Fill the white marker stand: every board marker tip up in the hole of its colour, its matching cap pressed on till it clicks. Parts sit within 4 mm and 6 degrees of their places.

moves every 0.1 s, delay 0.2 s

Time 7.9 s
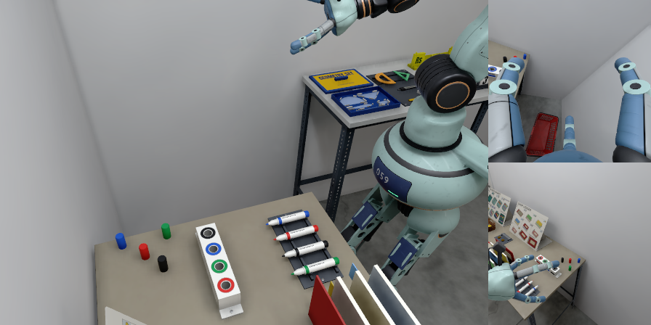C539 R522580469406533495494497600142t500418647i571541647m429541647e664532470

hold
B505499500
B518498500
B533496500
B542494500
B540495500
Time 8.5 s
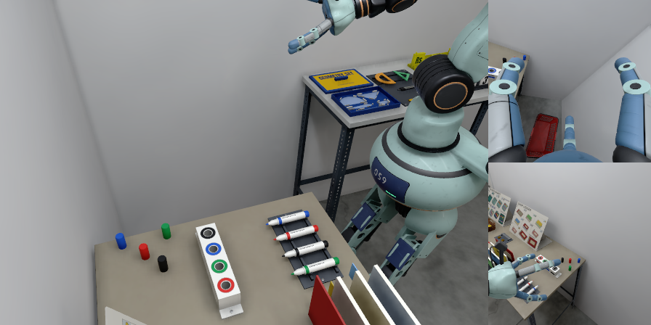C539 R517580467406533495493498600142t500418647i571541647m429541647e657532468

B527497500
hold
hold
hold
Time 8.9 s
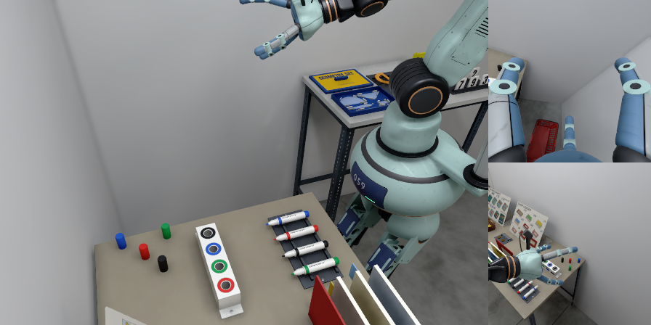C539 R502581462406534495494497600142t500418647i571541647m429541647e645532464

hold
hold
hold
hold
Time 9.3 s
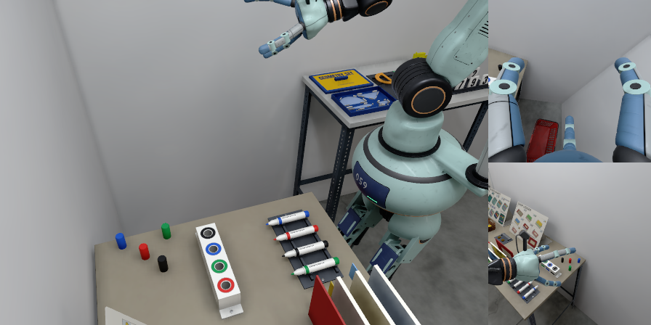C539 R504580463406534495494497600142t500418647i571541647m429541647e646532464

hold
hold
R499509494505498496500t500502500i498499500m502499500
R499518487511496491500t500512500i490494500m510494500
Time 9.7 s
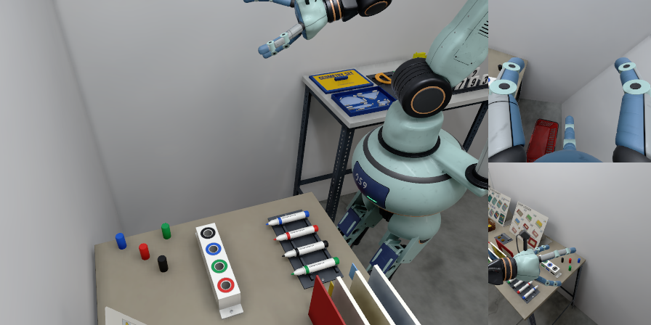C539 R504580463406533495494497600142t500418647i571541647m429541647e646532464

R499521485512495489500i490494500m510494500
R498521485513494489500t500510500i491495500m509495500
R498521485513493488500t500507499i491495499m509495499
R499520484512493488500t500506500i491495500m509495500
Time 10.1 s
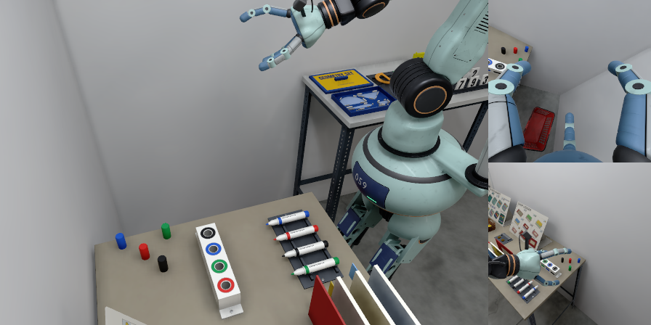C539 R504590457413550496483479596122t500431647i560534647m440534647e640530470

R499520484511493488500t500505500i491495500m509495500
R499519486511493488500t500506500i490494500m510494500
R499519486511492488500t500507500i490494500m510494500
R499518486511492488500t500508500i490494500m510494500
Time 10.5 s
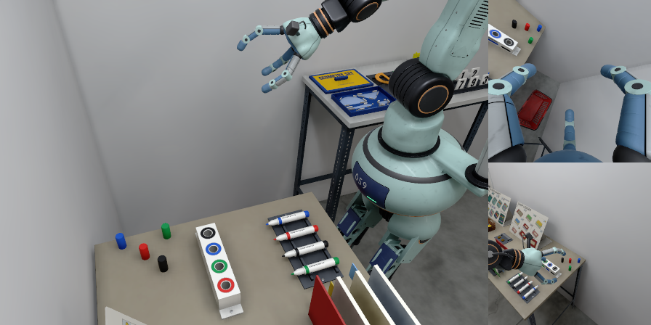C539 R503599451424565497469467589100t500438647i549528647m451528647e631527473

R499519486511492488500t500508500i490494500m510494500
R498518487510492488500t500508500i490494500m510494500
R498518487510491487500t500508500i489494500m511494500
R498518487510491487500t500508500i489494500m511494500
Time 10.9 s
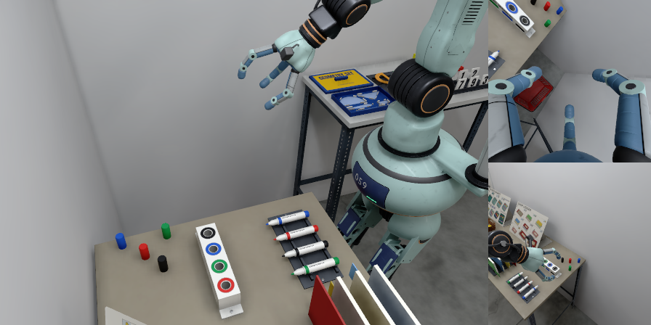C539 R503606446436577500454461580079t500447647i539522647m461522647e619525472

R498518487510491488500t500511500i489494500m511494500
R498518487509491487500t500512500i494496500m506496500
R498517487508491487500t500512500i495497500m505497500
R498517487508491487500t500512500i496498500m504498500
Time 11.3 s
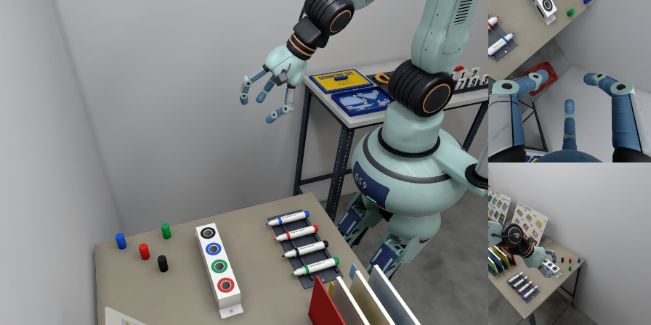C539 R503615440452587505436461566053t500458647i527516647m473516647e606524468

R499518487508491487500t500503499i498499499m502499499
R499519487507491486500t500508498i488493496m512493496
R498518487506491486500t500505500i499500500m501500500
R498518487506491486500t500510498i489494496m511494496
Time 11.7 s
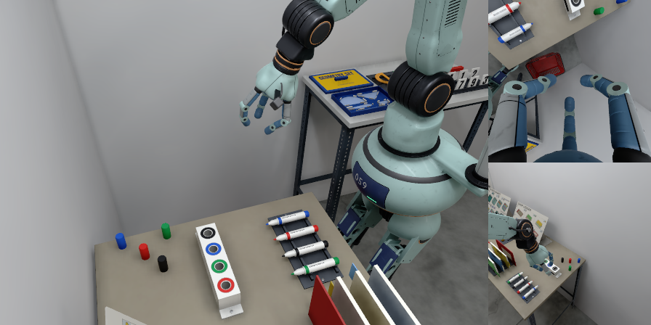C539 R503623434469595510421469552040t500468646i523513646m477513646e593526462

R498518487506490486500t500502501i505503502m495503502
R498518488505490486500i504502501m496502501
R498518488504490486500
R497518487503491485500
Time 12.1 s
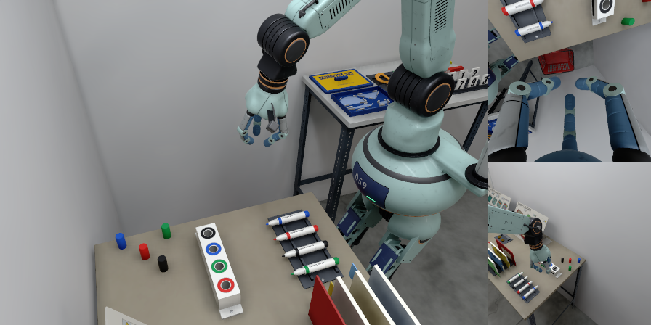C539 R502631429488598516409483538032t500474646i520512646m480512646e579530454

R498519487503491485500
R498520487502490485500
R498519487501490485500
R498519487500491485500
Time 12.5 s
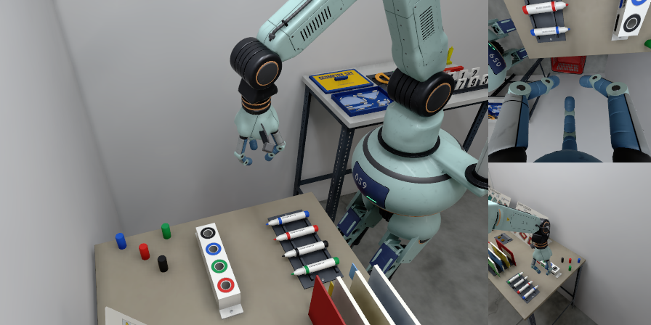C539 R502640423510597520403506522037t500473647i523513646m477513646e565538447

R498520487500490485500
R498519487499490485500
R498519487498491485500
R498520488497491485500
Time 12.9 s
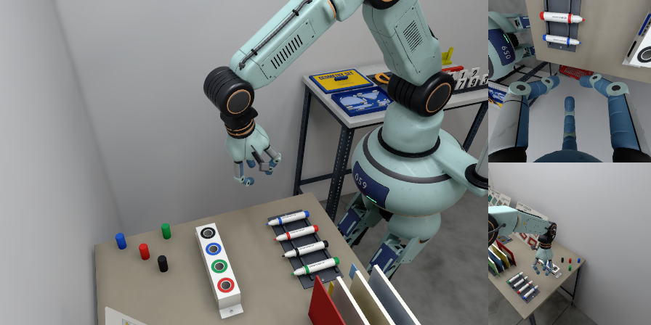C539 R502647418527594523404526509037t500473647i523513646m477513646e553548440

R498521488496491485500
R499520489495492485500
R499520490495492485500
R500521491494492485500
